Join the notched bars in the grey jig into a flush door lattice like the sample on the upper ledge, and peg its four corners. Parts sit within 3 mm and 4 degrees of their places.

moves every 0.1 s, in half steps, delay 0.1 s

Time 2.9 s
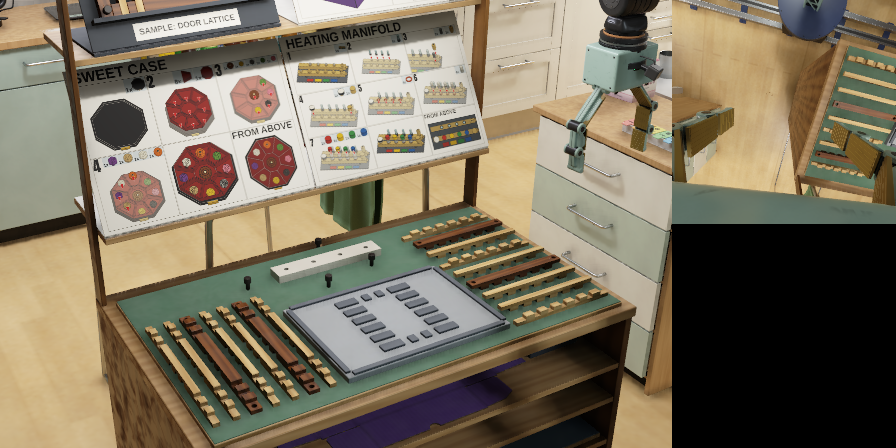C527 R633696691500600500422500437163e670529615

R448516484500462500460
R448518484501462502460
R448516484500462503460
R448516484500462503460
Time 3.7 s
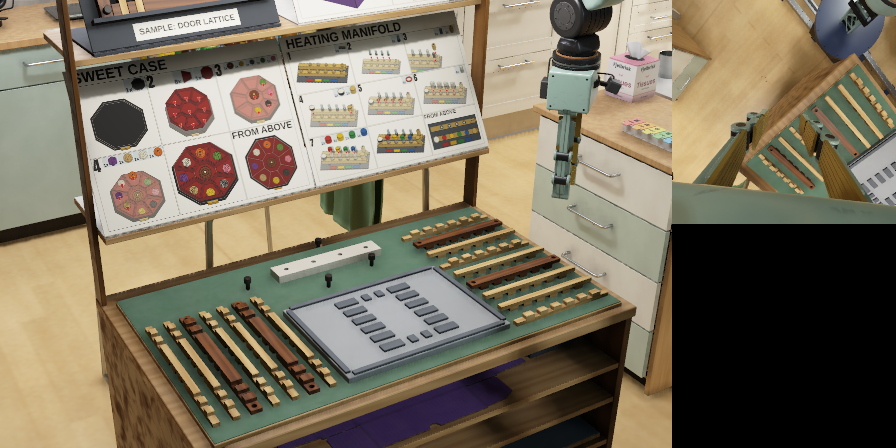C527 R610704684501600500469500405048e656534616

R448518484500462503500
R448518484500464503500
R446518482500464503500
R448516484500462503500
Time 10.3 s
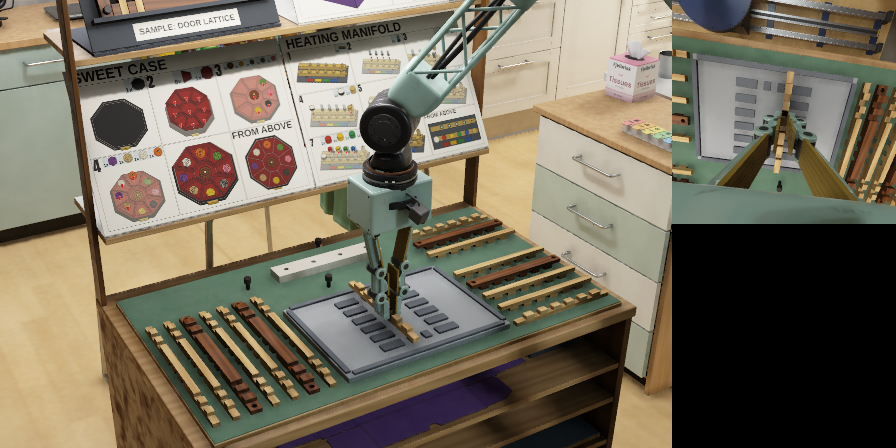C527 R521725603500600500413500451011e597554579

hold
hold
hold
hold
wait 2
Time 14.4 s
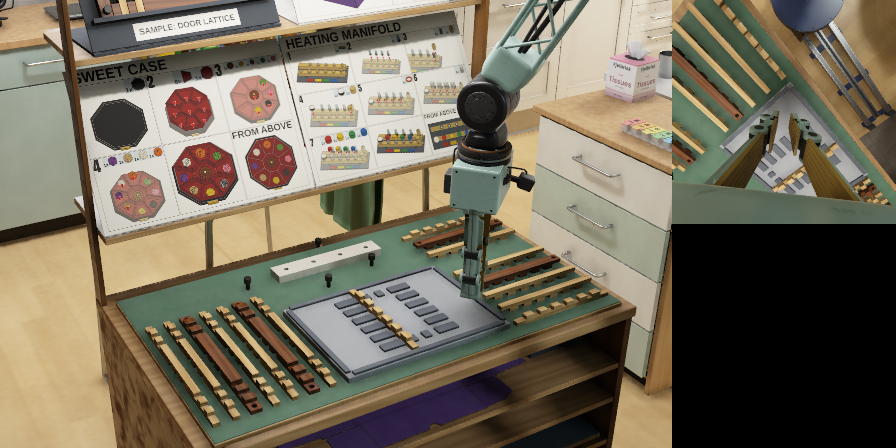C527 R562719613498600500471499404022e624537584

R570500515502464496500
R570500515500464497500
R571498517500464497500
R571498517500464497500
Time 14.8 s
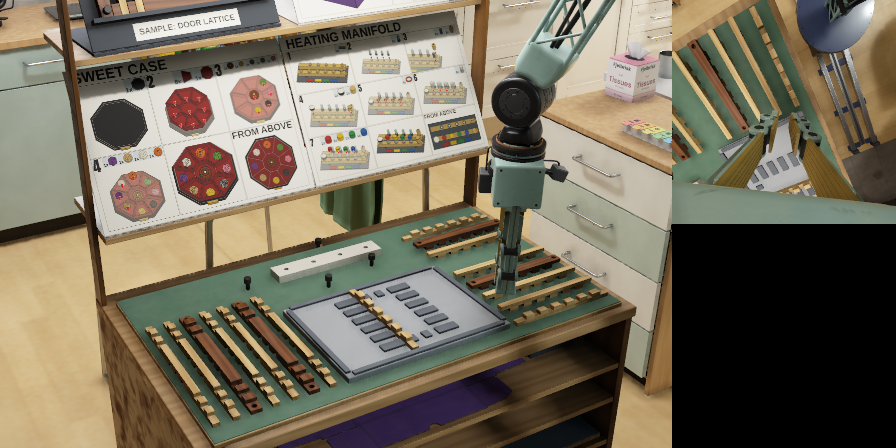C527 R577719616498600500498500400022e631533587

R570498515500464497500
R570500515502464496500
R570500515502462496500
R570500515500462497500
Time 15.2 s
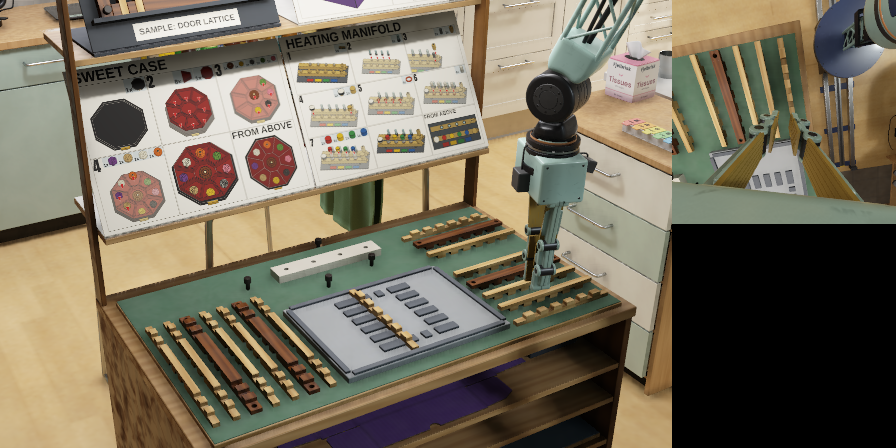C527 R592718620499600500526500403022e639530589

R568504516500464497500
R563512513500468497500
R543520508502478496500
R522528505502490496500
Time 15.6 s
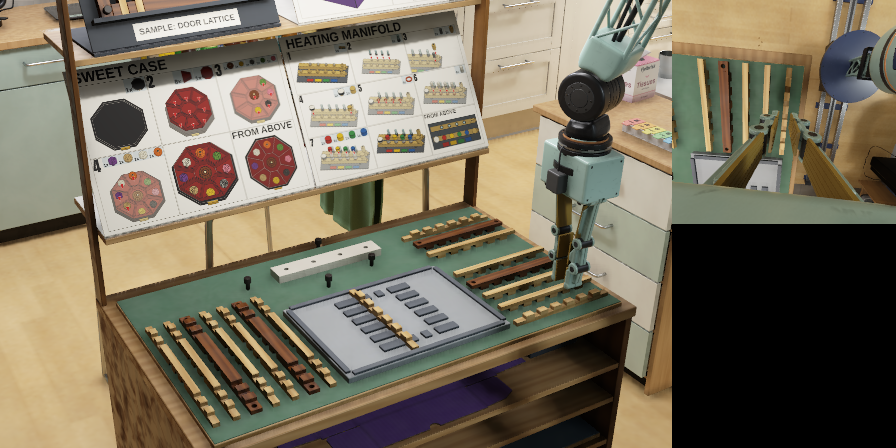C527 R605721623499600499547500412022e644529593

R506522501
R500512500
R500502500502500499500
hold
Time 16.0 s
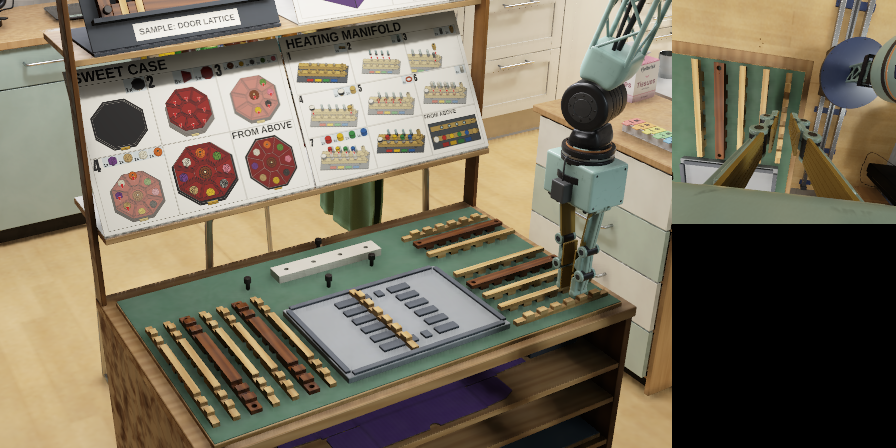C527 R605724623500600500548500412022e642531594

hold
hold
hold
R500520500
R500538500
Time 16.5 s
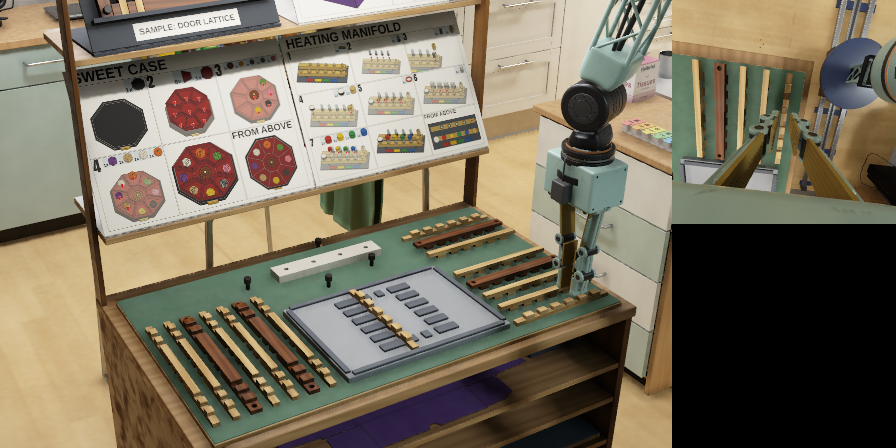C527 R605724623500600500548500412022e641531595

R498540501
R502524499
R500512500
hold
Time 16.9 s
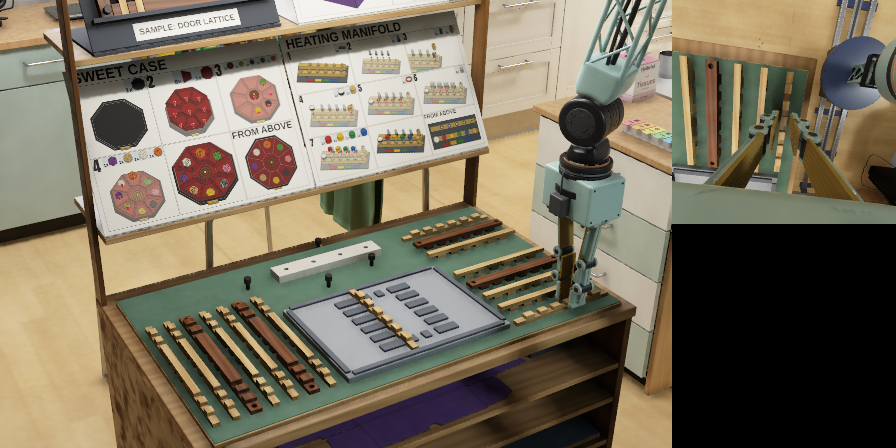C527 R606731623500600500548500412022e636535599

hold
R500498500500500500478
hold
hold
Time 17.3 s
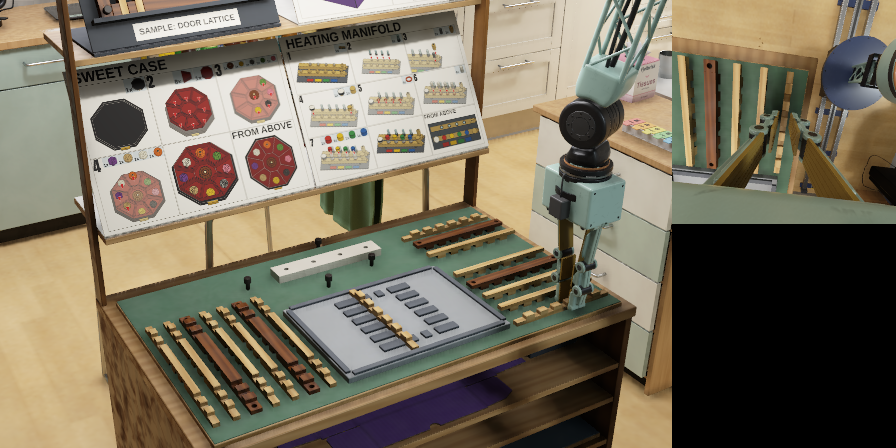C527 R605731623500600500548500412022e636535599

hold
hold
hold
hold
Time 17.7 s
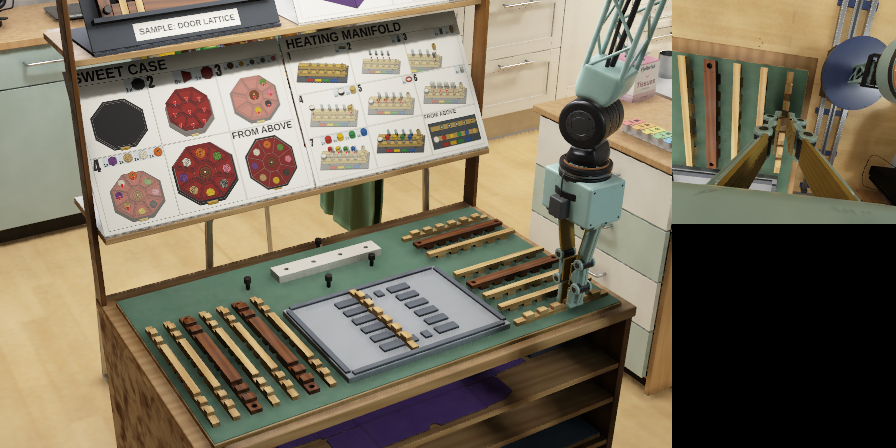C527 R605731623500600500548500412011e636535599

hold
R497460500
R490424498500504500500
R472428492500518500500
R445468491500532500500
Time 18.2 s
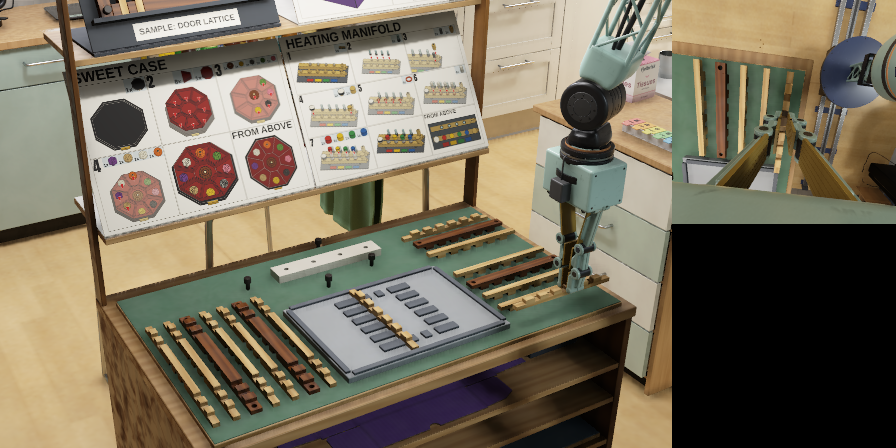C527 R603720622499600501543501410011e643529591

R433492488499538498500
R432496486498538501500
R432502486500538503500
R432502486498538504500
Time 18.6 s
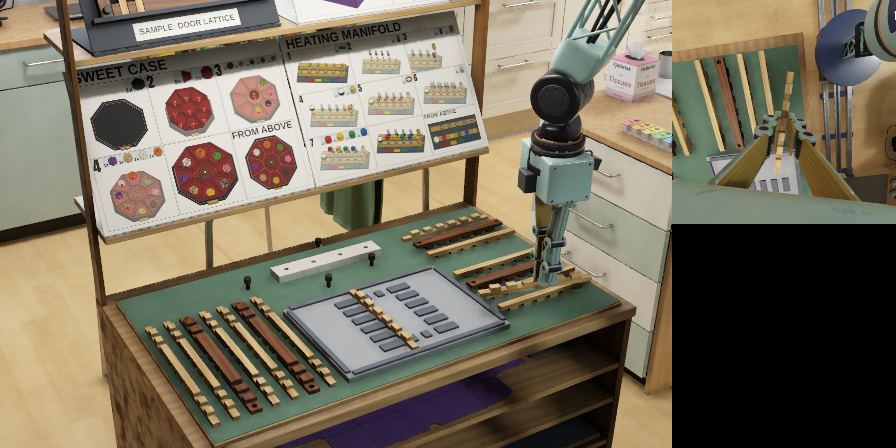C527 R589719619501600501516500401011e636531588

R432502486498538504500
R435502487500536503500
R432502486500536503500
R432500486500538503500
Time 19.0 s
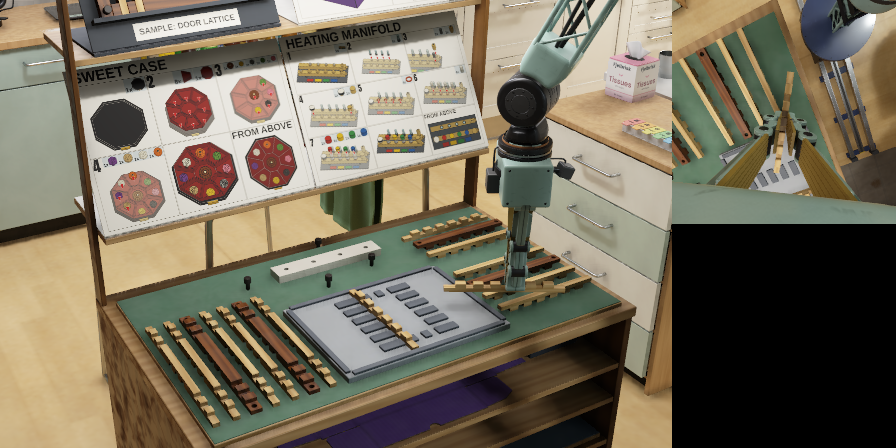C527 R574719617501600501489501401011e629534586

R435500487500538503500
R435500487500538503500
R435500487500538503500
R432502486498538504500
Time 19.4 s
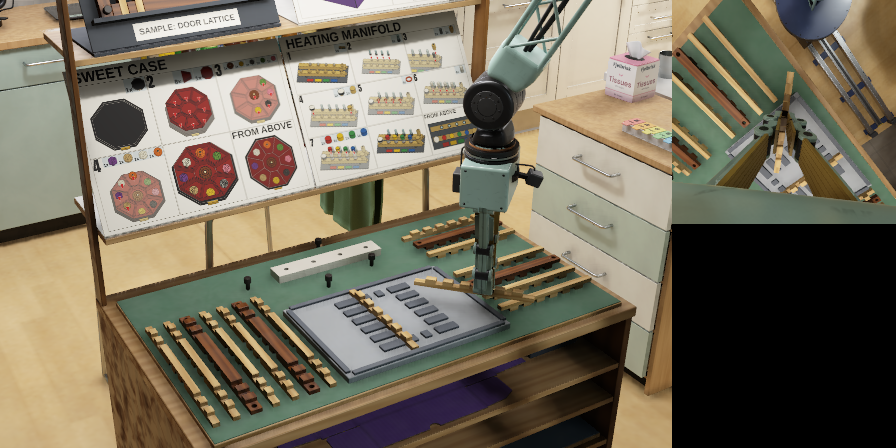C527 R560719614502600501461501408011e621538584

R432502486498536504500
R433500488500536503500
R435500487500538503500
R435502487500538503500
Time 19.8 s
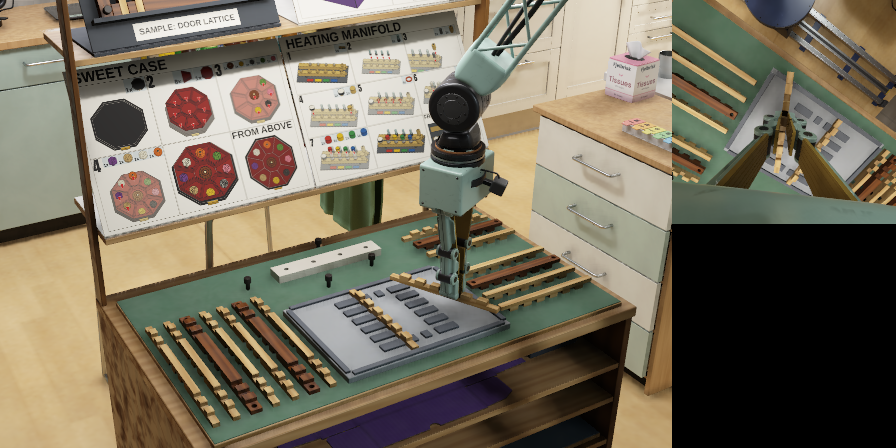C527 R546719611501600500437501423011e614543583

R433500488500538503500
R432502486500538503500
R435504487500536503500
R440512487500532503500
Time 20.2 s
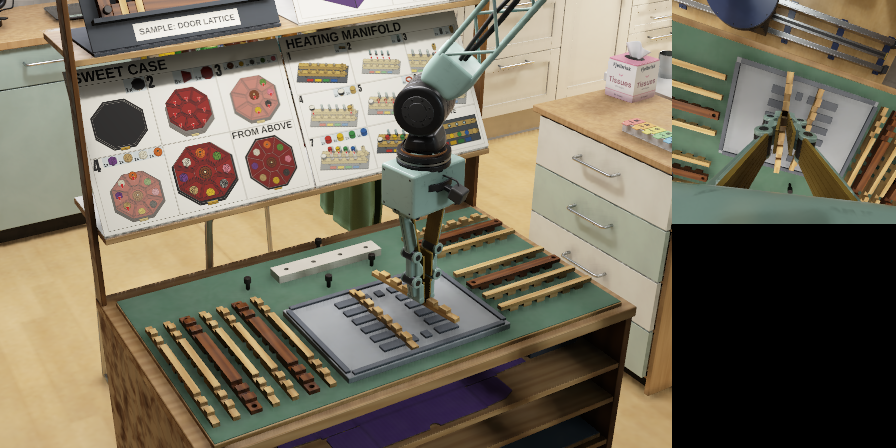C527 R532719608502600500418501443011e606548581

R461524493500520503500
R483530498500510503500
R497524500
R502510499
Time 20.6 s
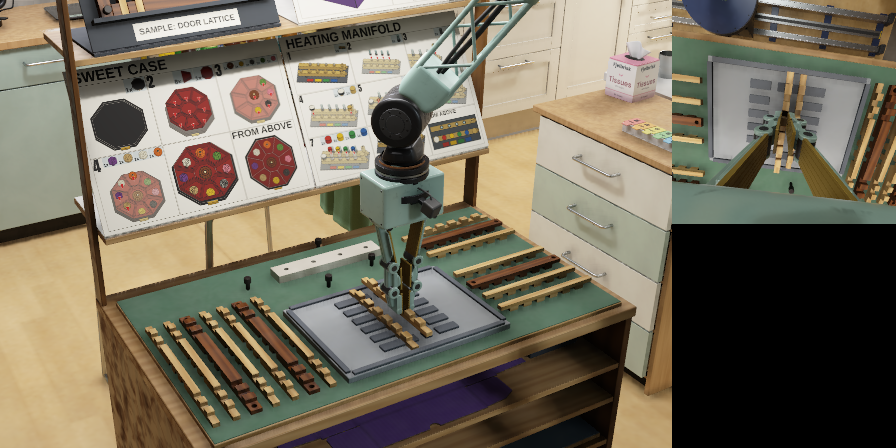C527 R526725607501600499412501452011e600552582

R503502500
hold
hold
hold
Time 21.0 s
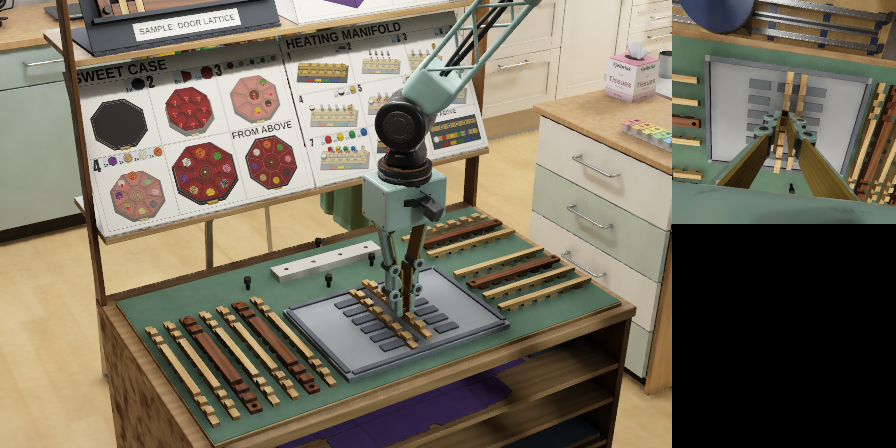C527 R527725607500600499412500452011e601552582

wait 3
R500506500
R500512500501500502500
R500516500
R502516499
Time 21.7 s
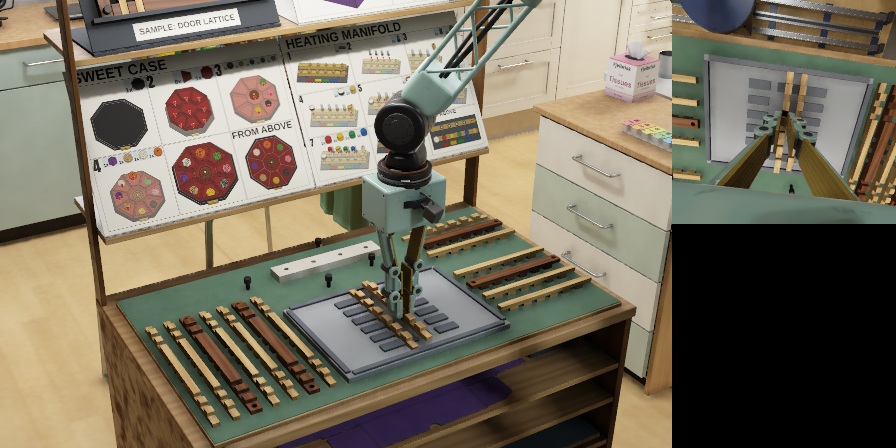C527 R527727607500600500412500452011e600553582

R502512499
R500508500
hold
hold
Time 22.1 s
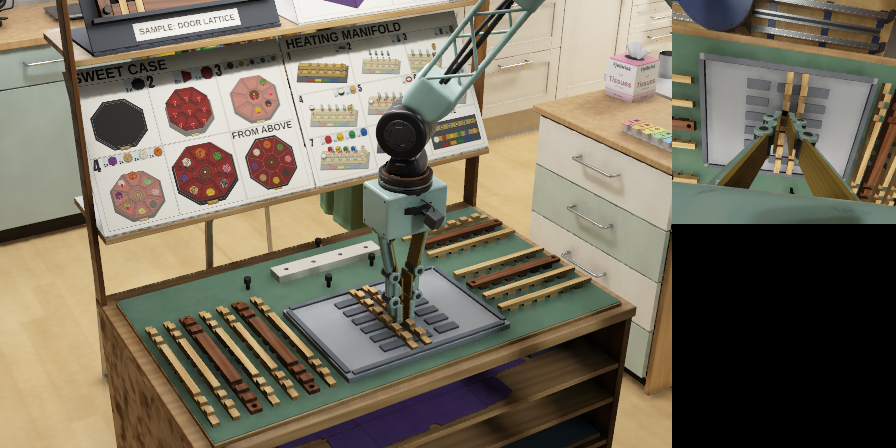C527 R527728607500600500412500452011e599554582

R500504500500500500510
R500504500500500500506
hold
hold
hold
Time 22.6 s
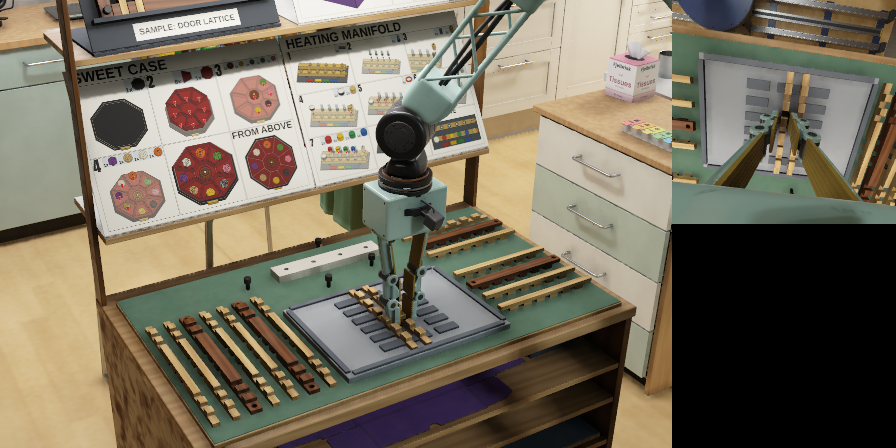C527 R527729607500600500412500452017e599554582

hold
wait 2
R502464509502496499500
R508432522502490499500
R519440544500478497500
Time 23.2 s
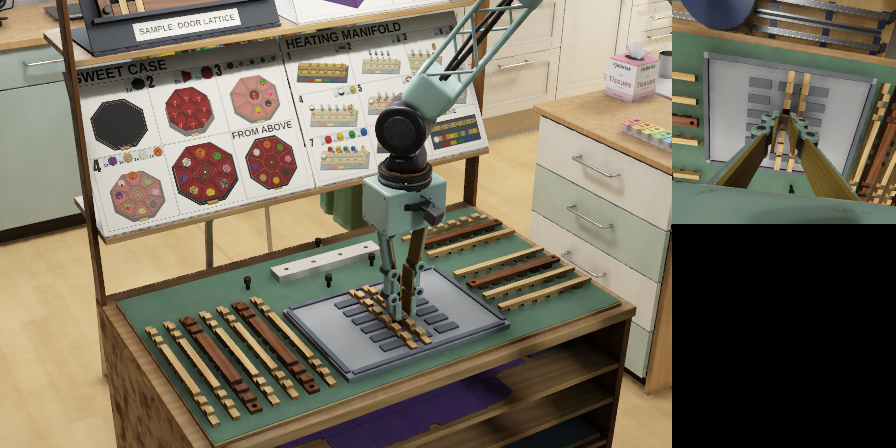C527 R528722609500600501414500449017e603550582

R525478568500468497500
R528502578502464496500
R531500578503462495505
R531500578505462496500
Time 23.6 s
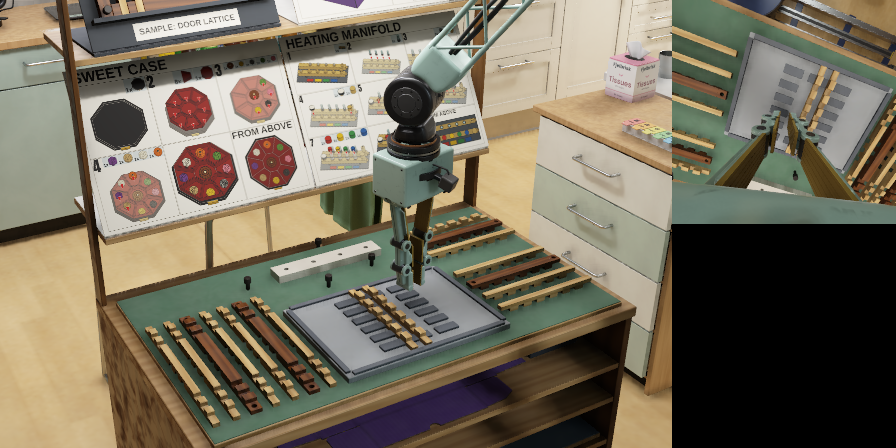C527 R533719624502600501430502429017e607550589

R531502578505464496500
R534500579506464498500
R531502578507464496500
R530500577507462496500
